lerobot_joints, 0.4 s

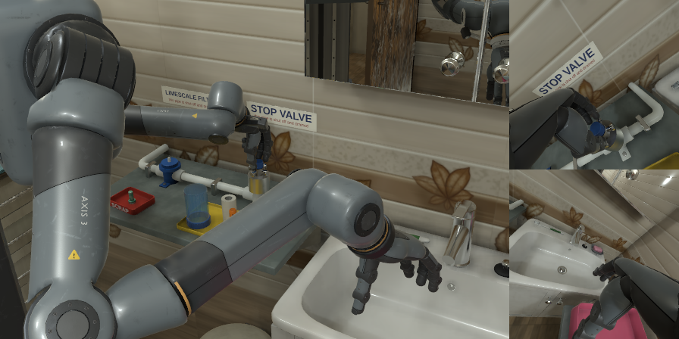R joints -32 35 15 131 38 -63 4, 389 -425 216, 0 1 -100, 100 0 0, 96, tips 17 -13 122, 29 106 123, 6 107 125, -18 107 121. L joints 16 28 -42 95 -5 -77 77, 569 183 128, 0 -1 -100, -88 -48 0, 32, tips 17 -22 123, 26 -71 125, 6 -71 124, -13 -40 66. Torso joints 910. Base. Camera -158 -917 819, 48 74 -48, 82 -57 -5
{"right_j1.pos": -31.6, "right_j2.pos": 34.8, "right_j3.pos": 14.9, "right_j4.pos": 130.6, "right_j5.pos": 38.2, "right_j6.pos": -63.3, "right_j7.pos": 4.4, "right_grip.pos": 100, "right_thumb_x.pos": 16.8, "right_thumb_y.pos": -12.7, "right_thumb_z.pos": 121.9, "right_index_x.pos": 29.1, "right_index_y.pos": 106.0, "right_index_z.pos": 123.5, "right_middle_x.pos": 5.6, "right_middle_y.pos": 107.0, "right_middle_z.pos": 124.6, "right_ring_x.pos": -18.0, "right_ring_y.pos": 106.8, "right_ring_z.pos": 121.1, "left_j1.pos": 15.9, "left_j2.pos": 28.0, "left_j3.pos": -41.8, "left_j4.pos": 94.7, "left_j5.pos": -4.5, "left_j6.pos": -76.7, "left_j7.pos": 77.0, "left_grip.pos": 34, "left_thumb_x.pos": 17.0, "left_thumb_y.pos": -22.0, "left_thumb_z.pos": 123.4, "left_index_x.pos": 25.7, "left_index_y.pos": -70.7, "left_index_z.pos": 124.9, "left_middle_x.pos": 5.6, "left_middle_y.pos": -70.9, "left_middle_z.pos": 124.2, "left_ring_x.pos": -13.1, "left_ring_y.pos": -40.1, "left_ring_z.pos": 66.2, "t1.pos": 910.1, "forward.pos": 0.0, "left.pos": 0.0, "turn_left.pos": 0.0}

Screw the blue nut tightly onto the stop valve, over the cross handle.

{"right_j1.pos": -31.6, "right_j2.pos": 34.8, "right_j3.pos": 14.9, "right_j4.pos": 130.6, "right_j5.pos": 38.3, "right_j6.pos": -63.3, "right_j7.pos": 4.4, "right_grip.pos": 100, "right_thumb_x.pos": 16.8, "right_thumb_y.pos": -12.7, "right_thumb_z.pos": 121.9, "right_index_x.pos": 29.1, "right_index_y.pos": 105.9, "right_index_z.pos": 123.5, "right_middle_x.pos": 5.6, "right_middle_y.pos": 107.0, "right_middle_z.pos": 124.6, "right_ring_x.pos": -18.0, "right_ring_y.pos": 106.8, "right_ring_z.pos": 121.1, "left_j1.pos": 24.9, "left_j2.pos": 8.6, "left_j3.pos": -34.4, "left_j4.pos": 73.7, "left_j5.pos": -13.5, "left_j6.pos": -103.8, "left_j7.pos": 110.7, "left_grip.pos": 34, "left_thumb_x.pos": 17.1, "left_thumb_y.pos": -22.1, "left_thumb_z.pos": 123.4, "left_index_x.pos": 25.7, "left_index_y.pos": -70.6, "left_index_z.pos": 124.9, "left_middle_x.pos": 5.6, "left_middle_y.pos": -70.9, "left_middle_z.pos": 124.2, "left_ring_x.pos": -13.3, "left_ring_y.pos": -39.8, "left_ring_z.pos": 66.2, "t1.pos": 909.8, "forward.pos": -0.1, "left.pos": 0.0, "turn_left.pos": 0.0}
